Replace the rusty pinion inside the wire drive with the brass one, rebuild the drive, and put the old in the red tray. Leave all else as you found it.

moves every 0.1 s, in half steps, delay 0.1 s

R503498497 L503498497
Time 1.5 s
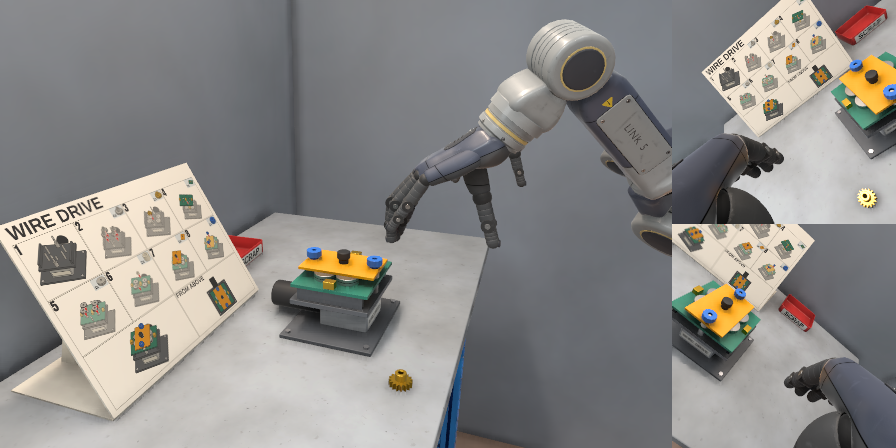C519 R571558480500600500405500532096t515488623i521606624m504606625r487607622l472604602e651550506 L533555397500600500595500468096t515512623i521394624m504394625r487393622l472396602e613552405

hold
Ri501500500r500489501l500498501
Ri502500500m501500500r500458494l502476507
Rm502500500r502437467l506446496 L500500497
Rm502500500r503451448l507440468
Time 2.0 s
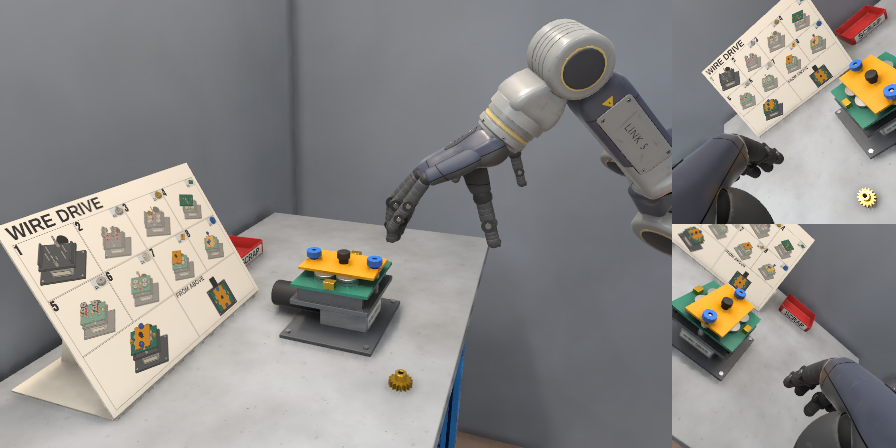C519 R571558480500600500405500532096t515488623i523605624m505606625r489548601l476560605e651550506 L533555397500600500595500468096t515512623i521394624m504394625r487393622l472396602e613552405

Ri501500500l505464455
Rl501490466
Rl500501485
Rr500500498l500501496
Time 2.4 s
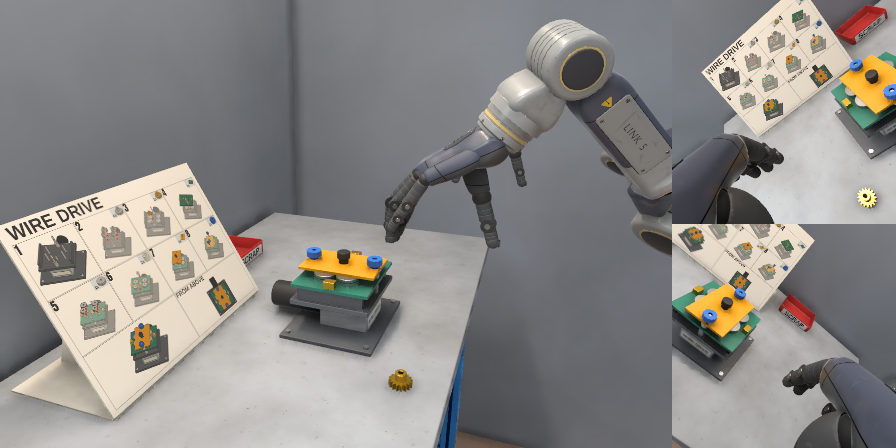C519 R571558480500600500405500532096t515488623i524605624m506606625r490539570l479538562e651550506 L533555397500600500595500468096t515512623i521394624m504394625r487393622l472396602e613552405

Rr500501496l500501497
Rr500501496 Li501500500r500511501l500502501
Rr500500498 Li502500500m501500500r500542494l502524507
Rr500500499 Li502500500m502500500r502563467l506554496
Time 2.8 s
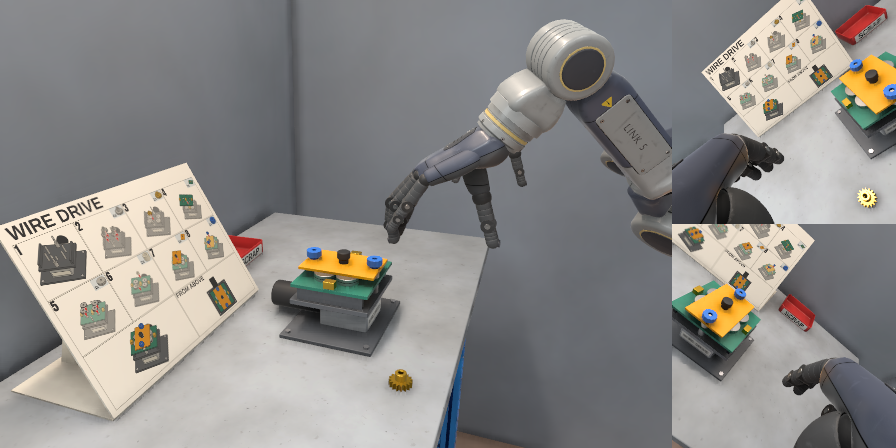C519 R571558480500600500405500532096t515488623i524605624m506606625r490540566l478539559e651550506 L533555397500600500595500468096t515512623i523395624m505394625r487425619l473413608e613552405

Lr503549448l507560468
Lr502521458l504536455
Ll501510466
Ll500500487
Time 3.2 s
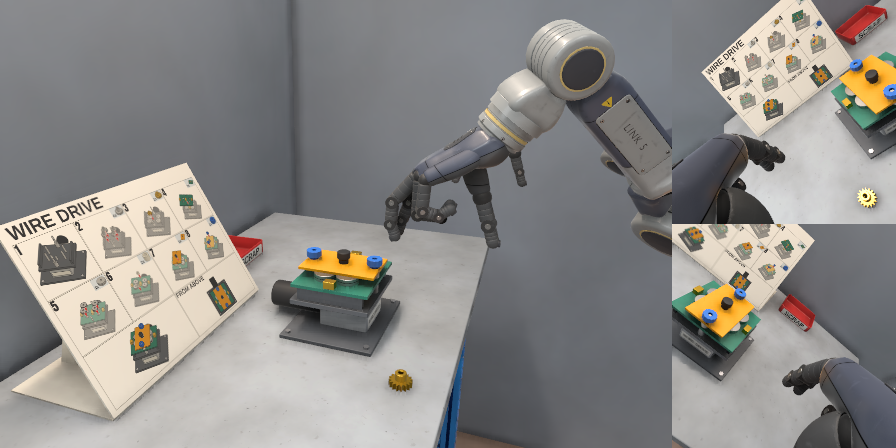C519 R571558480500600500405500532096t515488623i524605624m506606625r490540566l478539559e651550506 L533555397500600500595500468096t515512623i523394624m506394625r490461571l478462565e613552405

Lr500500498
R500494497 L503494497r500500498l501500498
R500484497e498486499 L503484497r500500498e500486500
R503470497e500470500 L503470497r500500498e500470500
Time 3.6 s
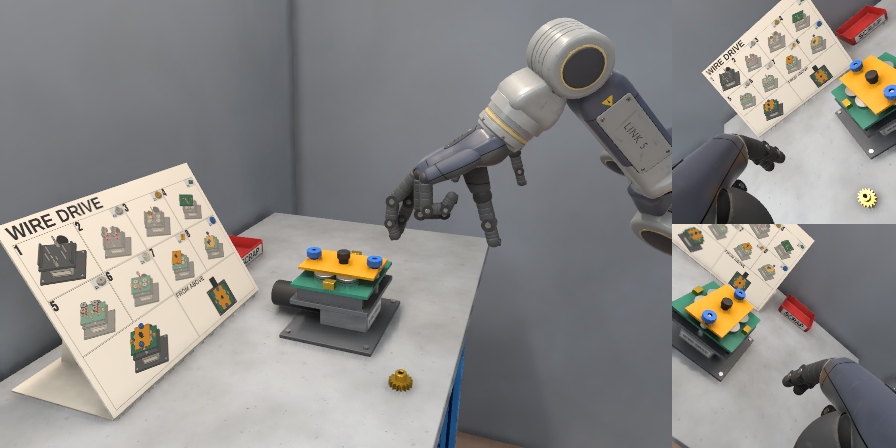C519 R571556480500600500405500532096t515488623i524605624m506606625r490540566l478539559e651548506 L533553397500600500595500468096t515512623i523394624m506394625r490461568l479462561e612550405

R503458497e499460502 L503458497l500499499e497460500
R503452497e496460502 L503454497r500499499e494458501
R501456496e496462499 L500458497r500499499l500499499e497460500
R500458497e498460499 L500458497e498460499
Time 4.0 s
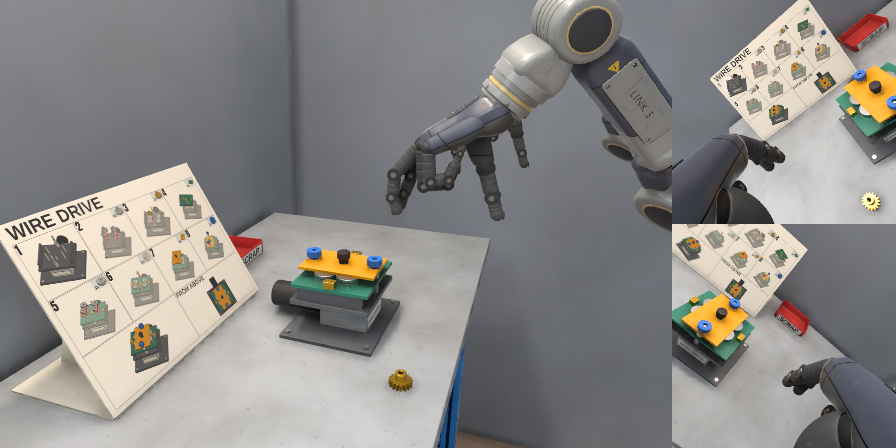C519 R571545480500600500405500532096t515488623i524605624m506606625r490540566l478539559e651539506 L533543397500600500595500468096t515512623i523394624m506394625r490460567l479461560e612541405

R501456498e500458500 L501456498e498458499
R503458497e500458500 L503458497e500458500
R503460497e500462500 L503460497e500460500
R503460497e500462500 L503460497e500460500
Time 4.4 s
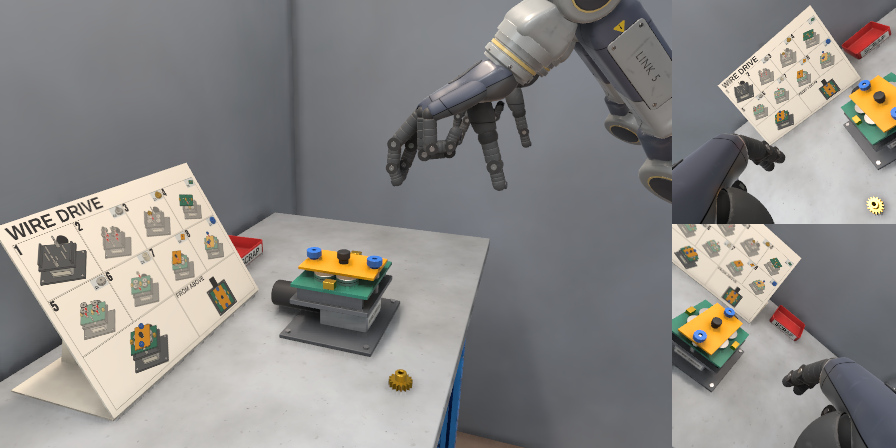C519 R571536480500600500405500532096t515488623i524605624m506606625r490540566l478539559e651530506 L533533397500600500595500468096t515512623i523394624m506394625r490460566l479461560e612532405

R501460498e500462500 L501460496e498462499
R500460497e500462500 L501460496e498462499
R501462496e500462500 L501462498e501462498
R503470497e504468498 L501472498e504468498
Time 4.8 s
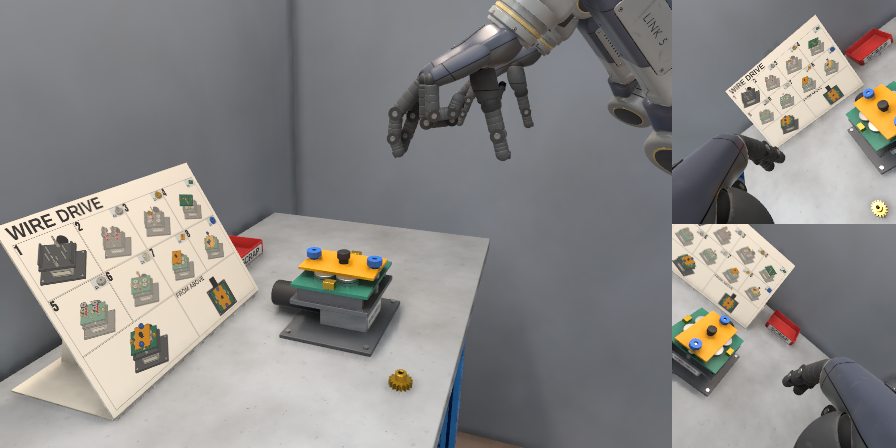C519 R571528480500600500405500532096t515488623i524605624m506606625r490540566l478539559e651521506 L533525397500600500595500468096t515512623i523394624m506394625r490460566l479461560e612523405

R503484497 L503486497
hold
hold
hold
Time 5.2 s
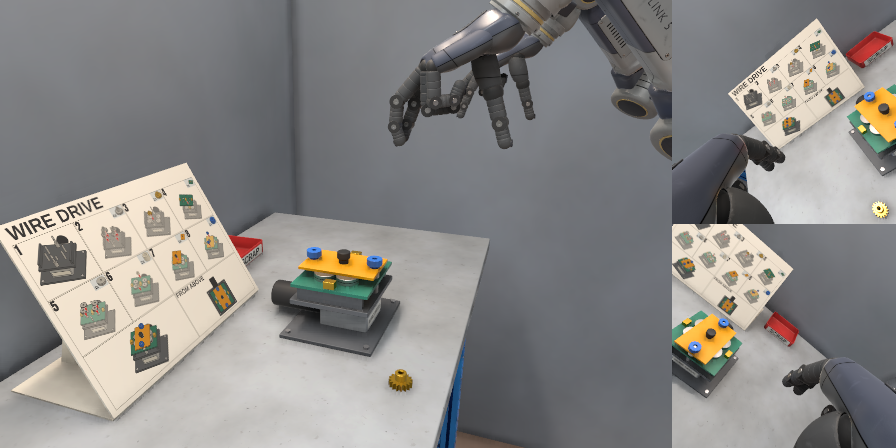C519 R571527480500600500405500532096t515488623i524605624m506606625r490540566l478539559e651519506 L533524397500600500595500468096t515512623i523394624m506394625r490460566l479461560e613522405

hold
hold
B503499500
B511495499
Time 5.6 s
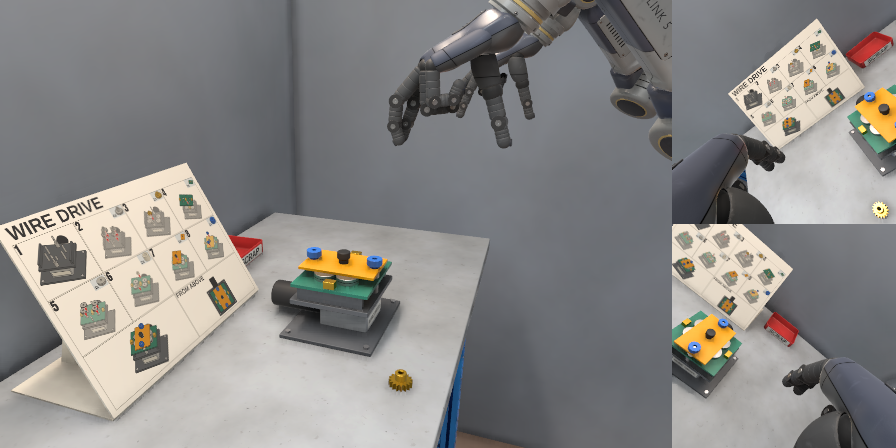C519 R571527480500600500405500532096t515488623i524605624m506606625r490540566l478539559e651519506 L533524398500600500595500468096t515512623i523394624m506394625r490460566l479461560e612521405

B522490497
B531486496
B539483495
B545481494
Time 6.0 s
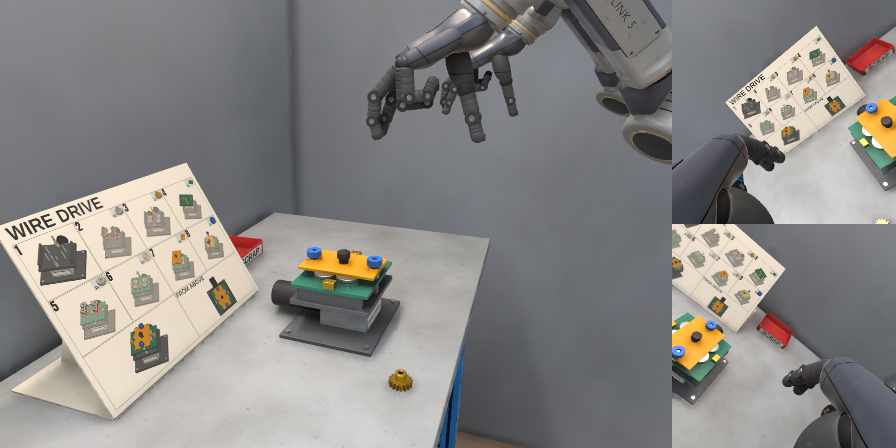C519 R562527490500600500405500533096t515488623i524605624m506606625r490540566l478539559e642519516 L523524408500600500595500467096t515512623i523394624m506394625r490460566l479461560e602521415

B549479494
B550478494
B550479494
B547480494
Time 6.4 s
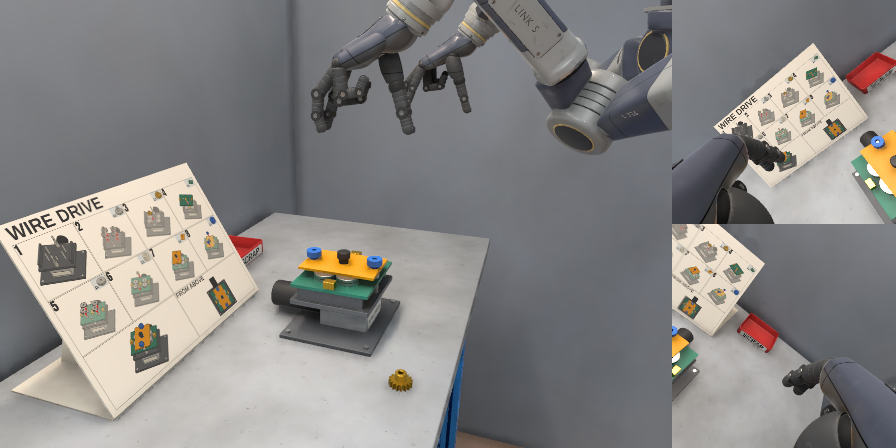C519 R545527509500600500406500534096t515488623i524605624m506606625r490540566l478539559e627519532 L505524427500600500594500466096t515512623i523394624m506394625r490460566l479461560e585521432

B543481495
B536484495
B528488496
B518492498
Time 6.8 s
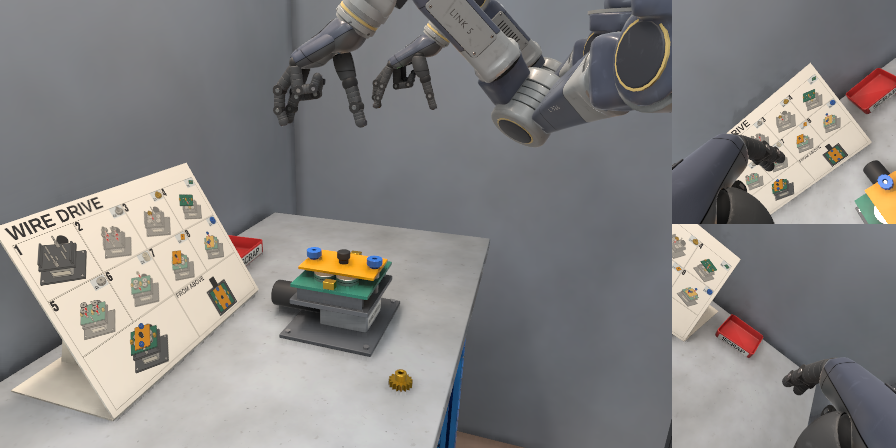C519 R534528523500600499407501536096t515488623i524605624m506606625r490540566l478539559e616519544 L493524442500600499593500464096t515512623i523394624m506394625r490460566l479461560e573521445

B508497499
hold
hold
hold
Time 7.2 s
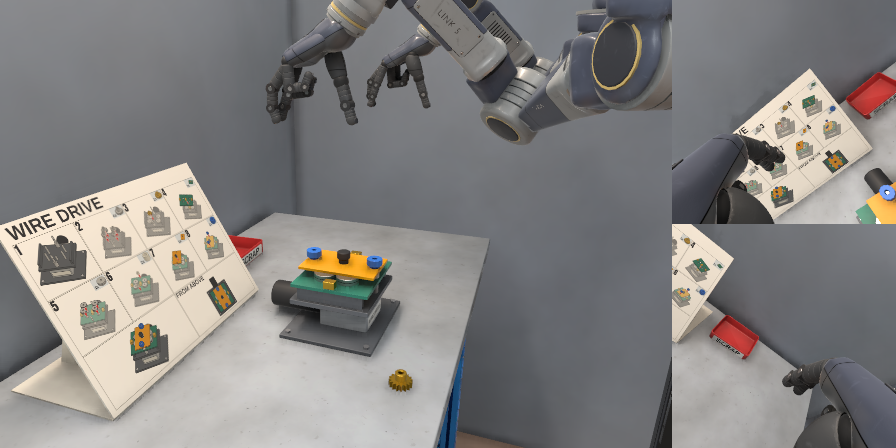C519 R534527523500600500407500536096t515488623i524605624m506606625r490540566l478539559e615519546 L492524442500600500593500464096t515512623i523394624m506394625r490460566l479461560e571521447

hold
hold
hold
hold
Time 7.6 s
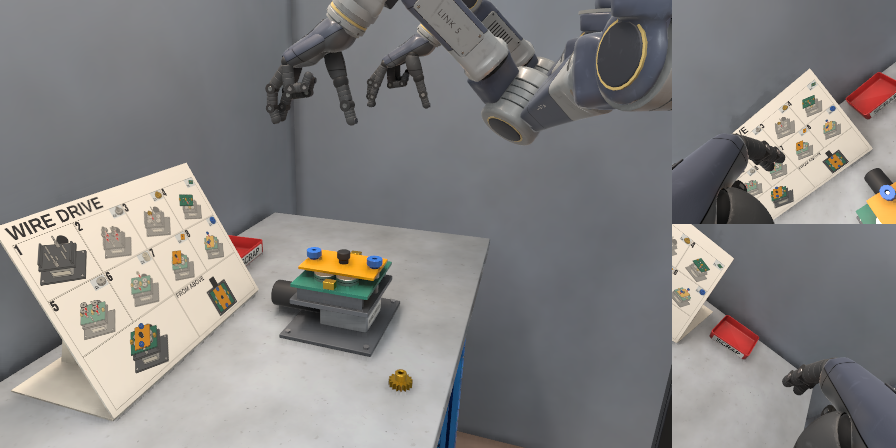C519 R533527524500600499407500536096t515488623i524605624m506606625r490540566l478539559e615519546 L491524443500600499593500464096t515512623i523394624m506394625r490460566l479461560e571521447

hold
hold
L498498499502500501500
L494494501503500503500
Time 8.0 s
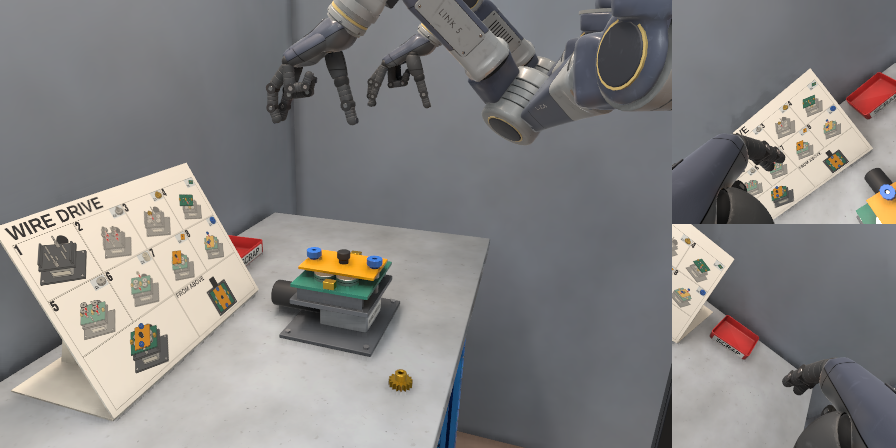C519 R533527524500600500407500536096t515488623i524605624m506606625r490540566l478539559e615519546 L491524443499600500593501464096t515512623i523394624m506394625r490460566l479461560e571521447

L490490502505502504500e487508497
L487484503506502508500e478514492
L485478503510502510500e474512491
L481474505511504512500e469512490
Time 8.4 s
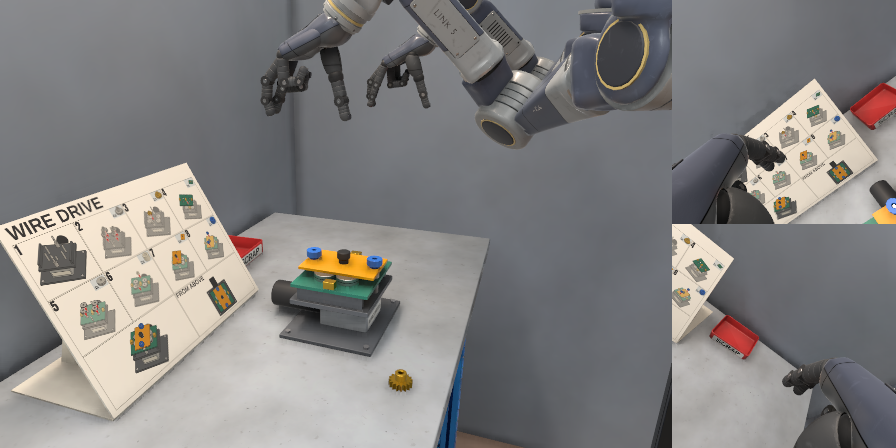C519 R533527524500600500407500536096t515488623i524605624m506606625r490540566l478539559e615519546 L488520445493600506592508463096t515512623i523394624m506394625r490460566l479461560e567523446

L478472508511506514500e465518487
L478468511513508516500e461520484
L480464512513510516500e458522481
L481464513512512517500e455524476
